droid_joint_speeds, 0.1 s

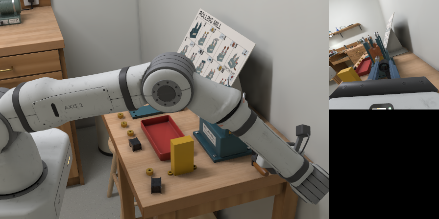R joints 12 69 64 67 106 -123, 673 74 962, -26 96 -9, 94 23 -24, 27. Torso joints 528. Base. Camera 397 -794 1551, 4 87 -49, 100 -6 -3

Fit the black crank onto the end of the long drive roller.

[-0.06, -0.08, 0.30, 0.02, 0.01, -0.21, 1.00, 0.000, 0.000, 0.000, 0.00]
